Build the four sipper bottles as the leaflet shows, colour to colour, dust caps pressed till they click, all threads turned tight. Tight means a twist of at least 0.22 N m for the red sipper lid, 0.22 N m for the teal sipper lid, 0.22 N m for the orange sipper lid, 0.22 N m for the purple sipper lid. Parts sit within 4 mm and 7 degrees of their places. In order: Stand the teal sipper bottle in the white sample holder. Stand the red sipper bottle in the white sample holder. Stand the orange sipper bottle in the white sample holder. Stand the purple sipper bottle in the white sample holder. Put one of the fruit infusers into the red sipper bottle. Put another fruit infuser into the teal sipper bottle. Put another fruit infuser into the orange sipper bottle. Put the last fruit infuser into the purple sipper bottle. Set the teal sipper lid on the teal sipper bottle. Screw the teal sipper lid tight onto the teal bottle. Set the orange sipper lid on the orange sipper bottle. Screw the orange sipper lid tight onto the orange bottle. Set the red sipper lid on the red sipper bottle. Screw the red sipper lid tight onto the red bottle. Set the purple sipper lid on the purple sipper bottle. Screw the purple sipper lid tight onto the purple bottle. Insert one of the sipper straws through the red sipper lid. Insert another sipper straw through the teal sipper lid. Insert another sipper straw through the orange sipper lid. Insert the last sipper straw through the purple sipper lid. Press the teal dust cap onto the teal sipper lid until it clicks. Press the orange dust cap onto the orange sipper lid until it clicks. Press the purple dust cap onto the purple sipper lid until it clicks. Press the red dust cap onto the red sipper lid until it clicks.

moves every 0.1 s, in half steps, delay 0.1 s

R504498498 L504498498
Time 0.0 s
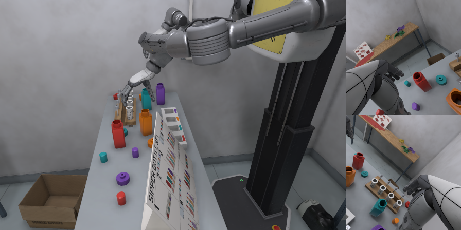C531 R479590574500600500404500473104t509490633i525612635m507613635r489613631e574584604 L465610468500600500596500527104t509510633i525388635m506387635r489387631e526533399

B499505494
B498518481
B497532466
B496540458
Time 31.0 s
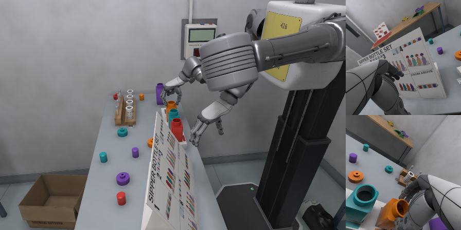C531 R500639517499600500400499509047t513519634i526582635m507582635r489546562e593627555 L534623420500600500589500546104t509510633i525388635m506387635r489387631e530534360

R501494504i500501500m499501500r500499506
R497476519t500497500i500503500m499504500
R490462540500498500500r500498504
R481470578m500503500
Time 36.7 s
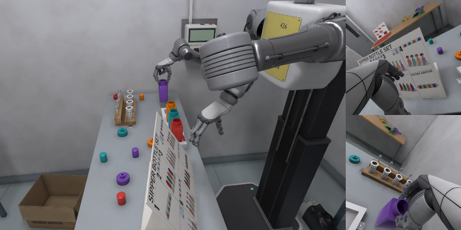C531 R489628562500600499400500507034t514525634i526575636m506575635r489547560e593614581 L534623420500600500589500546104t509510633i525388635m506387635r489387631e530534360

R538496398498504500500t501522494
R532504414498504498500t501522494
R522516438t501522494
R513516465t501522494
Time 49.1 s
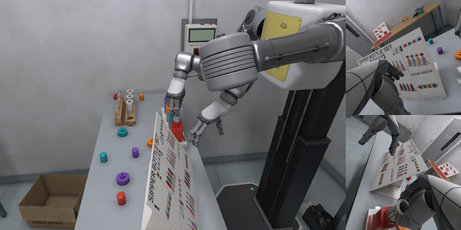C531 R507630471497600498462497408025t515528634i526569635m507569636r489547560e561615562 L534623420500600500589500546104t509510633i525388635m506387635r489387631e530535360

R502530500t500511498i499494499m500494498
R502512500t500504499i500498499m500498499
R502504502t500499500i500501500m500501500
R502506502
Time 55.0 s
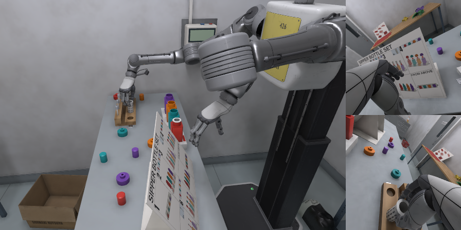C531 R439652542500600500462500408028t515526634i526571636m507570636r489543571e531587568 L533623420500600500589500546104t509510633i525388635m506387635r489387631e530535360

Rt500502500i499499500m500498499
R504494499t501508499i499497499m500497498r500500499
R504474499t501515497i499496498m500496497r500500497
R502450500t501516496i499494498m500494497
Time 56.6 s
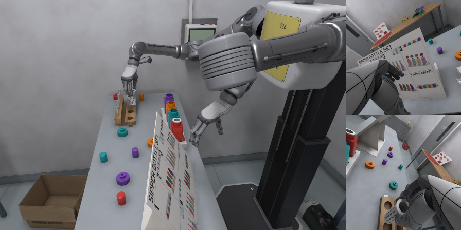C531 R449631535499600500465500406025t515528634i526570636m507569635r489546561e540586580 L533623420500600500589500546104t509510633i525388635m506387635r489387631e530535360

R592464430498490498500t501513497
R592468432496488499500t501513497
R592470430496488499500t501513497
R590468430496488499500t501513497
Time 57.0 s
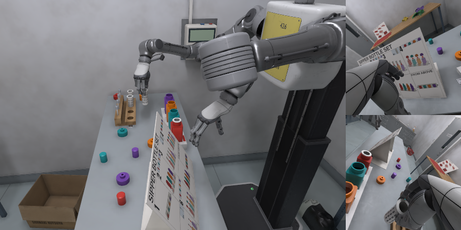C531 R468624520499600498473498404025t515528634i526570636m507569635r489547560e549589585 L534623420500600500589500546104t509510633i525388635m506387635r489387631e530535360

R590468430496486499500t501514497
R592468432498488498500t501514497
R592468430498488498500t501514497
R592472430497488496500t501514497
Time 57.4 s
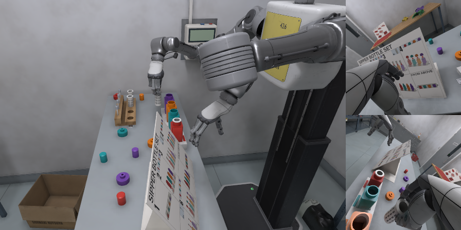C531 R488617506499600497481497402025t515528634i526570636m507569635r489547560e554592587 L534623420500600500589500546104t509510633i525388635m506387635r489387631e530535360

R590476432497490496500t501514497
R570494446498494498500t501514497m499493498
R547512464498496498500t501514497
R523512482t501514497
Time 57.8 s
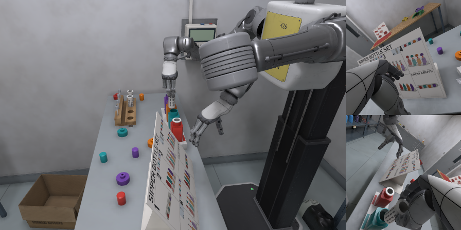C531 R503615494500600496486496401025t515528634i526570636m506569636r489547560e556595585 L534623420500600500589500546104t509510633i525388635m506387635r489387631e530535360

R509506494t500514497
Rt500514497
R502498498t500514497
Rt500514497
R504502497500500502500t500514497
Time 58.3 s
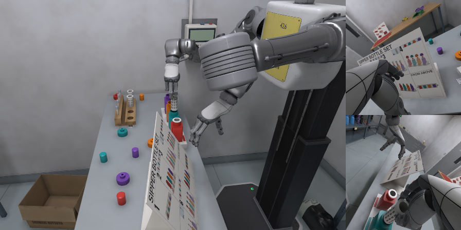C531 R503616493500600495487495401025t515528634i526570636m506569636r489547560e556596584 L533623420500600500589500546104t509510633i525388635m506387635r489387631e530535360

R504506499501500504500t500514497
R502510500t500514497
R502516500t500514497
R502530500t500514497
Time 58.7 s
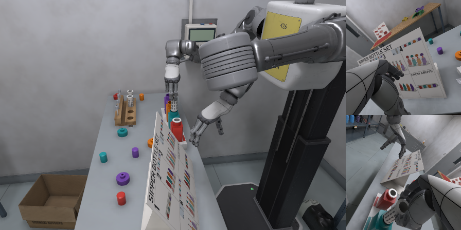C531 R503618493499600495487495401025t515528634i526570636m506569636r489547560e558597584 L534623420500600500589500546104t509510633i525388635m506387635r489387631e530535360

R504546499t500514497
R504556497t500514497
R502558498t500514497
R504546499t500514497
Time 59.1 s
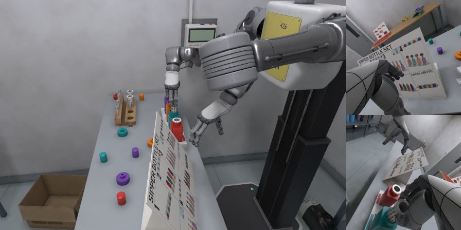C531 R503629493499600495487495401025t515528634i526570636m506569636r489547560e562601583 L534623420500600500589500546104t509510633i525388635m506387635r489387631e530535360

R502528500t500511497i499493498m500494498e513516490
R502514500t500504499i500498499m500498499
R502506500t500499500i500501500m500501500
hold
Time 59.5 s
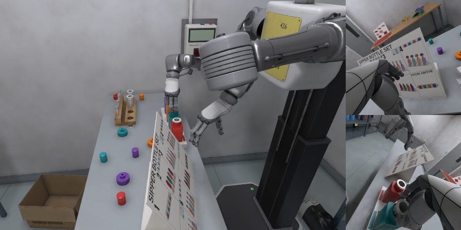C531 R503635493499600495487495401026t515527634i526570635m506569635r489547560e564603582 L534623420500600500589500546104t509510633i525388635m506387635r489387631e530534360

R502504500i500501500
R502506500t500499500i500501500m500502501
R502508500t500498500i500503500m500504501
Rt499494500i500508500m500511501r500499503
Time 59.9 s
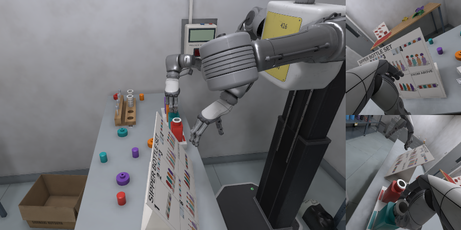C531 R504635493498600495487495401029t514525634i526571635m506569634r489547560e564604582 L534623420500600500589500546104t509510633i525388635m506387635r489387631e530534360

Rt499491500i500510500m500518501r500498506
Rt498490500i500509500m500520502r500497507
Rt499496500m501519503r500498507
Rt500501500m501514503r500499505
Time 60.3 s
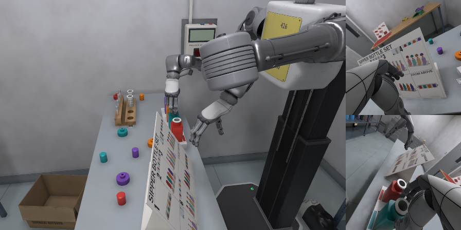C531 R504636493499600495487495401051t513516634i526582636m506584635r489544567e565604582 L534623420500600500589500546104t509510633i525388635m506387635r489387631e530535360

Rt501504500m500498500
Rm500492500
Rt500499500i499502500m500494499r500500501
R493486505500502500500m500498500
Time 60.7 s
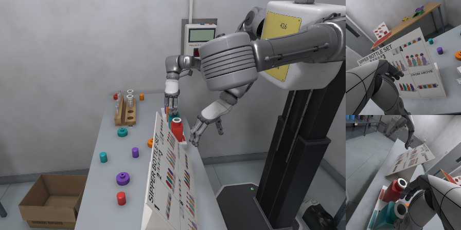C531 R504636493499600495487495401049t513519634i526583636m507585636r489544571e565604582 L533623420500600500589500546104t509510633i525388635m506387635r489387631e530534360

R476470514500504500500
R446474531500510500500
R413492551502516500500
R397504562502520500500
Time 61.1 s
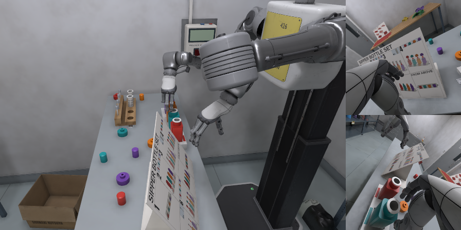C531 R495632498499600496481496402052t513517634i525585636m507585636r489544571e559599583 L534623420500600500589500546104t509510633i525388635m506387635r489387631e530534360

R394508568502524500500
R397510574502526500500
R402510579502528502500
R409512588502528502500
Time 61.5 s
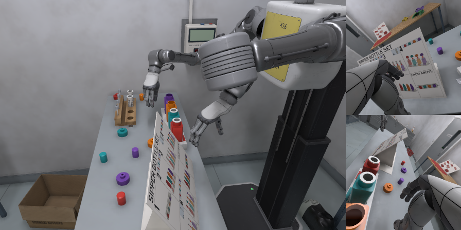C531 R471635514500600497464497407052t513517634i525585636m507585636r489544571e553595583 L533623420500600500589500546104t509510633i525388635m506387635r489387631e530535360

R416512595504528501500e476488492
R421510598504528501500
R426512602504528501500
R428512605502526502500
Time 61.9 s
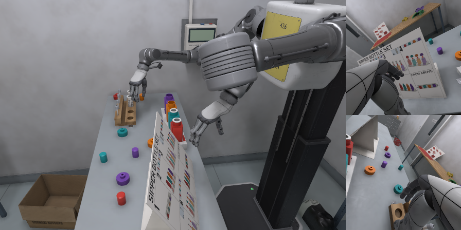C531 R452637535500600498445499416052t513517634i525585636m507585636r489544571e547591582 L534623420500600500589500546104t509510633i525388635m506387635r489387631e530535360

R435510606502522502500
R447508594504516501500
R460506576504512501500
R477502544
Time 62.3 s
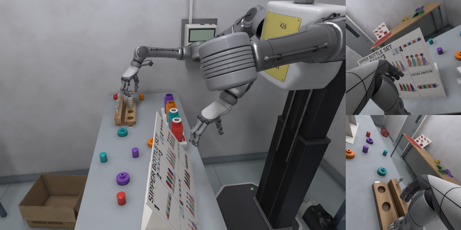C531 R439640557501600499434499425052t513517634i525585636m507585636r489544571e539585579 L533623420500600500589500546104t509510633i525388635m506387635r489387631e530535360

R493498517
hold
hold
R504502497
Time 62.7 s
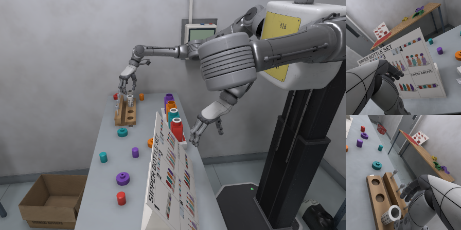C531 R436641561500600500433500426052t513517634i525585636m507585636r489544571e538584579 L534623420500600500589500546104t509510633i525388635m506387635r489387631e530535360

R502522498
R502540498
R502546498
R504542497t500502500i500498500m500498500
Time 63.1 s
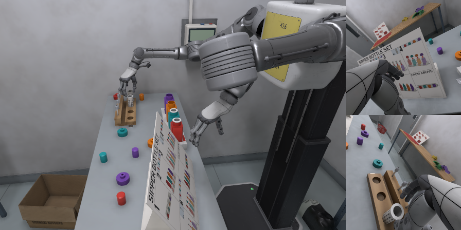C531 R436647561500600500433500426052t513517634i525585636m507585636r489544571e537586576 L533623420500600500589500546104t509510633i525388635m506387635r489387631e530535360

R504526497t501505500i500495500m500494500
R504508497
Rt501505500i500495500m500494500
Rt501504500i500495500m500494500
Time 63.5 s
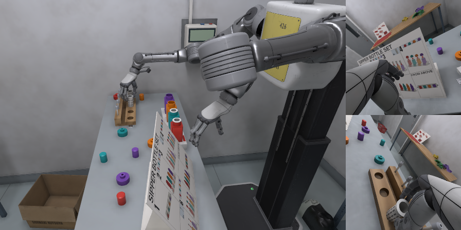C531 R436652561500600500433500426043t514521634i525580636m507580636r489544571e537587574 L533623420500600500589500546104t509510633i525388635m506387635r489387631e530535360

Rt501504500i500495500m500494500
Rt501504500i500495500m500494500
Rt501504500i500495500m500494500
Rt501504500i500495500m500494500
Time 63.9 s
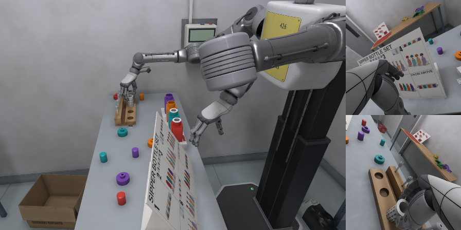C531 R436652561500600500433500426032t514525634i525574636m507573636r489544571e537587574 L533623420500600500589500546104t509510633i525388635m506387635r489387631e530535360

Rt500499500i500494500m500499500
Rt500499500i500494500m500500499
Rt500502500i500499500m500497499
Rt501510498i500499499m500494498r500500499
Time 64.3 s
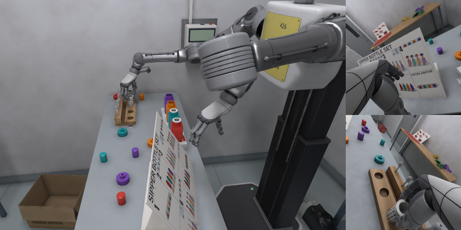C531 R436652561500600500433500426029t514524634i525569636m507571636r489544571e537587575 L533623420500600500589500546104t509510633i525388635m506387635r489387631e530535360

R504490499t501513497i500498498m500493498r500500497
R504466499t501512498i500496499m500494498
R504446499t501510498i499495499m500493498r500500497
R504440497t501510498r500500497
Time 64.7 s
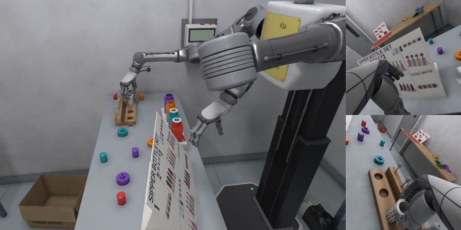C531 R436648561500600500433500426026t515528634i526570635m507570636r489544569e538586577 L533623420500600500589500546104t509510633i525388635m506387635r489387631e530535360

R504448497t501510498r500500497
R502470498t501511498i499495498r500500497
R502492498t501511498m499492497r500501497
Rt501511498r500501497
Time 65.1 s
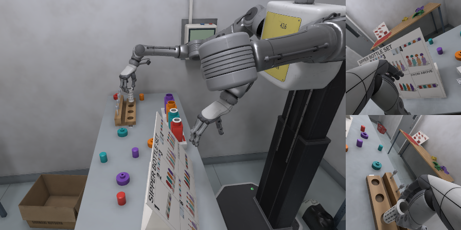C531 R436640561500600500433500426026t515528634i526569635m507570636r489544565e538584579 L534623420500600500589500546104t509510633i525388635m506387635r489387631e530535360

Rt501512498i499495499r500501497
R507488495t501512497
R522468486500498500500t501513497i499494499r500501498
R544452470500494500500t501513497m500492497
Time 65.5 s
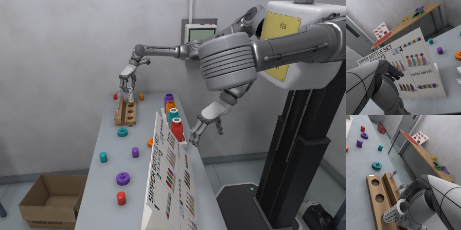C531 R437638560500600500433500426026t515528634i525570635m506570636r489545562e540584581 L533623420500600500589500546104t509510633i525388635m506387635r489387631e530535360

R573450451498490502500t501514497i499493498m500491496r500502499
R595452436498486502500t501514497
R604458428498484502500t501514497
R603462426498482500500t501514497
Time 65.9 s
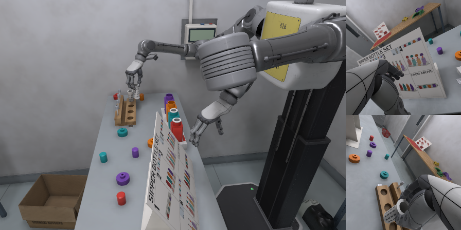C531 R453628550497600500439499421025t515528634i525569635m507569635r489547560e554587591 L534623420500600500589500546104t509510633i525388635m506387635r489387631e530535360

R603464426498482500500t501514497
R603464426498482500500t501514497
R605464426496480501500t501514497
R606462428496480501500t501514497
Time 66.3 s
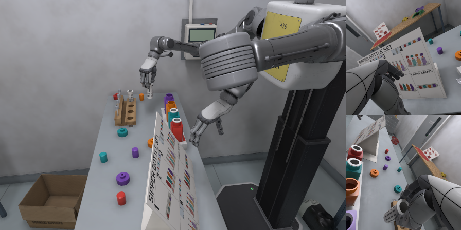C531 R475620534495600499450497414025t515528634i525569635m507569635r489547560e565588596 L533623420500600500589500546104t509510633i525388635m506387635r489387631e530534360

R606464428498484500500t501514497
R598474431498486500500t501514497
R576498445498490498500t501514497
R551514463500494498500t501514497
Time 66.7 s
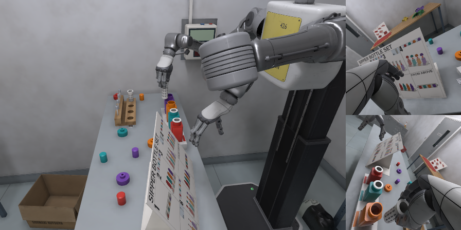C531 R496614519493600498460495409025t515528634i525569635m507569635r489547560e572590598 L534623420500600500589500546104t509510633i525388635m506387635r489387631e530534360

R525510482t501514497
Rt501514497
R504498497498498498500t501514497
Rt500514497
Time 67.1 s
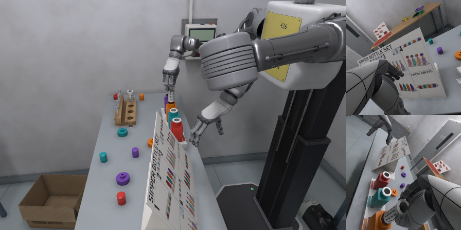C531 R500616516494600498461496408025t515528634i525569635m507569635r489547560e573591598 L533623420500600500589500546104t509510633i525388635m506387635r489387631e530534360

R504498499500500500500t500514497
R502498500t500514497
Rt500514497
R502500498t500514497
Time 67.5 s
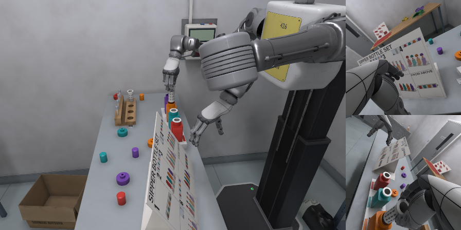C531 R500616516494600497462495408025t515528634i525569635m507569635r489547560e573591598 L534623420500600500589500546104t509510633i525388635m506387635r489387631e530534360

R502504500500500498500t500514497
R502506500t500514497
R502510500t500514497
R502518500502500500500t500514497
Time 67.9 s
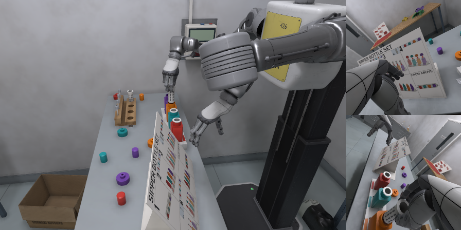C531 R500618516495600497462495408025t515528634i525569635m507569635r489547560e573591598 L533623420500600500589500546104t509510633i525388635m506387635r489387631e530534360

R502534498t500514497
R502548498t500514496
R502556498t500514496e519530483
R504556499t500514497e519530481
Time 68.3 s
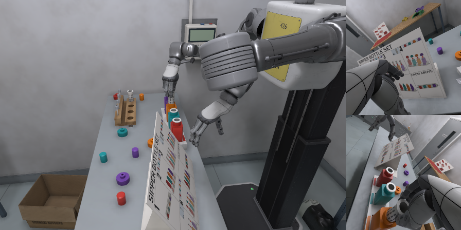C531 R500628516496600498462496408025t515528634i525569635m507569635r489547560e576596595 L533623420500600500589500546104t509510633i525388635m506387635r489387631e530534360

R504542499t500514497
R504526497t500509498i499496499m500494498
R502512498t500502500i500499500m500499500
Rt500499500i500501500m500501500
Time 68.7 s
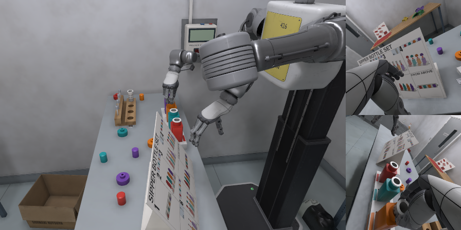C531 R500635516496600498462496408026t515527634i525569635m507569635r489547560e578599594 L534623420500600500589500546104t509510633i525388635m506387635r489387631e530534360

R502502500
R502504500i500502500m500502500
R502506500t500500499
Rt500498499i500505500m500505501
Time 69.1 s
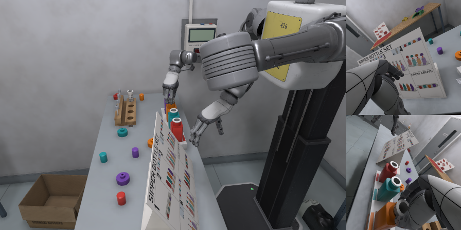C531 R500635516495600498462496408029t514525634i525570635m507570634r489547560e579599594 L534623420500600500589500546104t509510633i525388635m506387635r489387631e530534360

Rt499493499i500512500m500513501r500498504
Rt498490500i500516500m500517501r500497507
Rt499494501i500510500m500519502r500497507
R504504497t500499501i500502500m500516503r500499506
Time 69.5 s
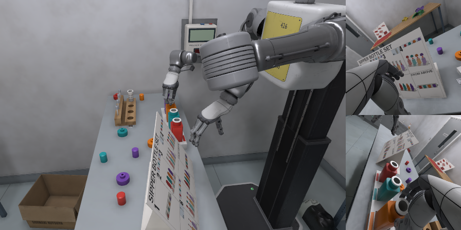C531 R500635517495600497462496408050t513516634i525585635m506581633r489544567e579599594 L534623420500600500589500546104t509510633i525388635m506387635r489387631e530534360

Rt500503500m500512502r500500504
Rm500498500r500500503
Rt500501500m500493500
Rm500492500
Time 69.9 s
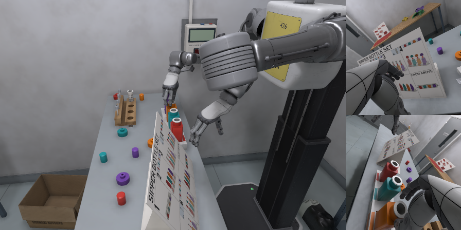C531 R500636516496600498462496408050t513519634i525583635m506587635r489544571e579599593 L533623420500600500589500546104t509510633i525388635m506387635r489387631e530534360

R496488503500504500500t500498500i500502500m500497500
R481474509500512500500
R455472524500524500500
R422486541500538498500
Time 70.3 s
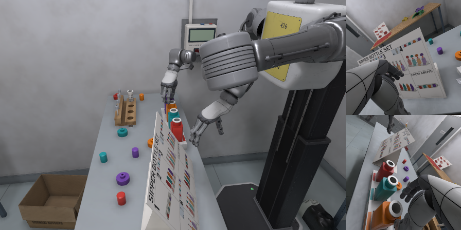C531 R495632519496600498453496412051t513517634i525585635m506584635r489544571e577598593 L534623420500600500589500546104t509510633i525388635m506387635r489387631e530534360

R399502553500550498500
R392510560500560500500
R395510566500566500500
R403510573502570500500e466530451
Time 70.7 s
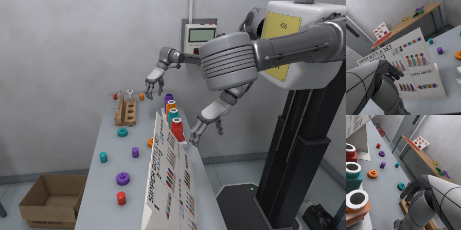C531 R472634532498600498420497440051t513517634i525585635m506584635r489544571e570602587 L533623420500600500589500546104t509510633i525388635m506387635r489387631e530534360

R410512580502572500500e465530447
R415512585502572500500
R420510590502570500500
R425510596504568501500
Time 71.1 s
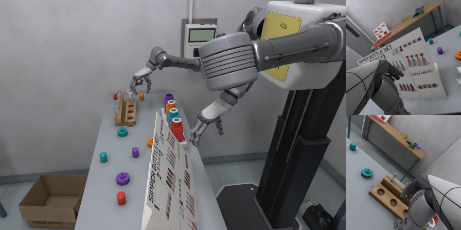C531 R453637551500600498401500489051t513517634i525585635m506584635r489544571e561606577 L533623420500600500589500546104t509510633i525388635m506387635r489387631e530535360

R428512601504564501500
R432512603502558502500
R442510593502546502500
R458506574504532501500
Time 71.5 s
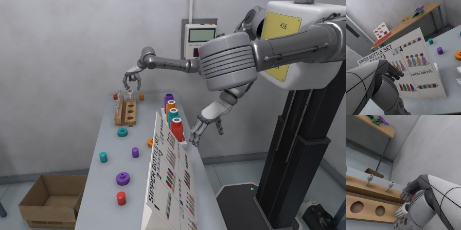C531 R437640573500600498405501530051t513517634i525585635m506584635r489544571e549603570 L533623420500600500589500546104t509510633i525388635m506387635r489387631e530535360

R474502549504518501500
R489498522502508502500
hold
hold
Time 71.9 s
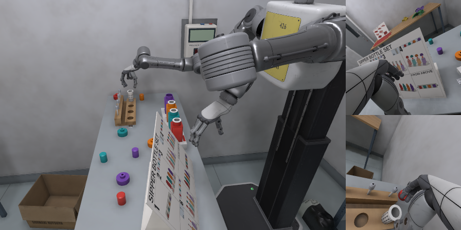C531 R434641580500600499408501538051t513517634i525585635m506584635r489544571e545600569 L533623420500600500589500546104t509510633i525388635m506387635r489387631e530535360

hold
R502520500
R502542500502500500500
R502550498
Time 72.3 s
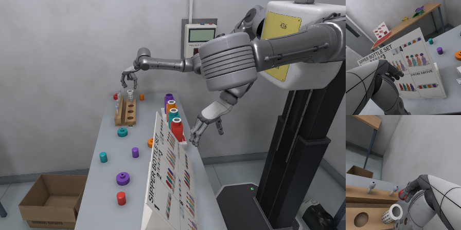C531 R434646580500600500408500538051t513517634i525585635m506584635r489544571e546601568 L534623420500600500589500546104t509510633i525388635m506387635r489387631e530535360

R502544498t500502500i500499500m500498500
R504524499t501505500i500495500m500495500
R504506499
Rt501504500i500495500m500495500
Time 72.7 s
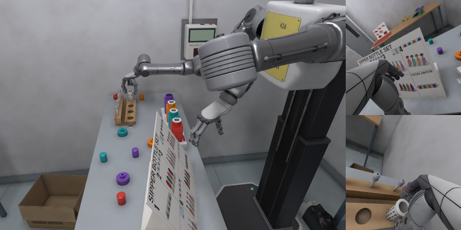C531 R434652580500600500408500538044t514521634i525581635m506580635r489544571e546603566 L533623420500600500589500546104t509510633i525388635m506387635r489387631e530535360

Rt501503500i500495500m500495500
Rt500503500m500495500
Rt500503500i500496500m500495500
Rt500503500i500496500m500495500
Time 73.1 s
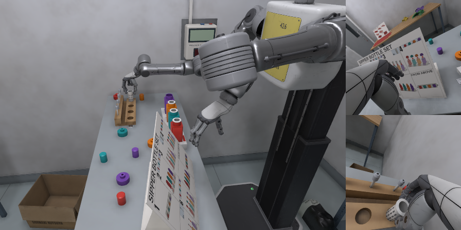C531 R434652580500600500408500538035t514524634i525576635m506574635r489544571e546603566 L533623420500600500589500546104t509510633i525388635m506387635r489387631e530535360

Rt501503500i500496500m500495500
Rt501503500i500496500m500495500
Rt501504500i500496500m500495500
Rt500499500i500495500m501500500
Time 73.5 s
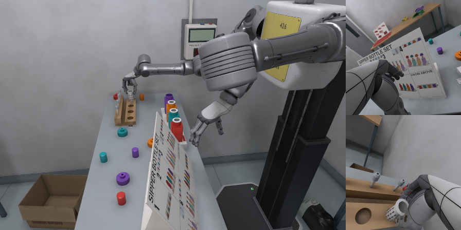C531 R434652580500600500408500538029t515526634i526572635m506570636r489544571e546603566 L533623420500600500589500546104t509510633i525388635m506387635r489387631e530535360

Rt500502500i500499500m500498499
R502488498t501508498i499498499m500496498r500500499
R504464497t501512498i499498499m500495498r500500497
R504444497t501511498i499496499
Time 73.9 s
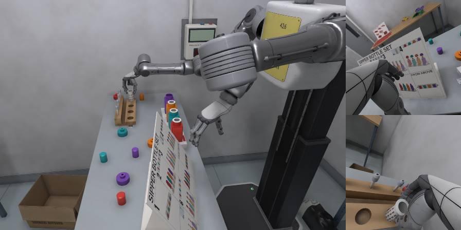C531 R434649580500600500408500538027t515527634i525571635m507569635r489544570e546602567 L533623420500600500589500546104t509510633i525388635m506387635r489387631e530535360

R504440497t501510498i500495499m500494498r500500497
R502450500t501510498i499493498m500493498r500500497
R502474498t501511497r500500497
R502490498t501511497r500500497
